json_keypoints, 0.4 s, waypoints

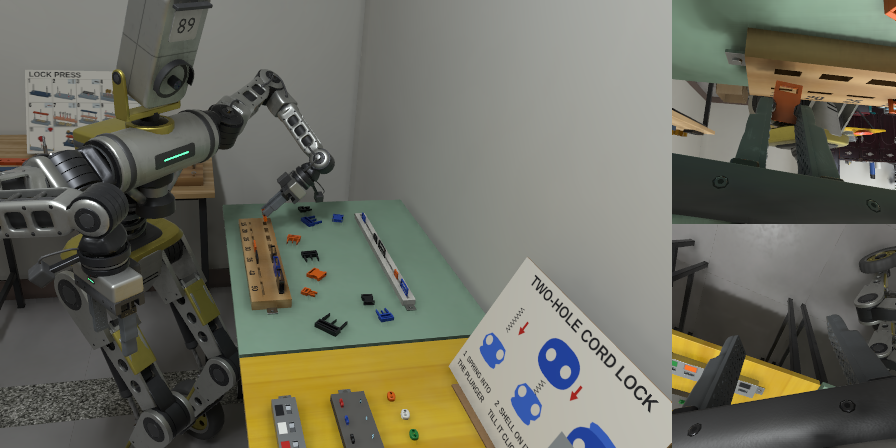R 381 -410 222, 0 0 -100, -98 17 0, 70. L 109 340 66, -49 -56 -67, 67 -73 12, 21. Base. Camera 995 -867 790, -43 78 -45, 86 51 7
{"right": {"points": [380.3, -409.4, 342.2, 424.9, -417.8, 222.3, 336.2, -402.1, 222.0]}, "left": {"points": [168.2, 407.3, 145.7, 122.7, 325.4, 68.1, 95.6, 355.2, 63.2]}, "base": [0.0, 0.0, 0.000]}

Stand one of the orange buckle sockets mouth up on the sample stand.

{"left": {"points": [169.0, 407.1, 138.2, 116.7, 332.7, 59.3, 103.2, 347.5, 56.8]}, "base": [0.0, 0.1, 0.000]}
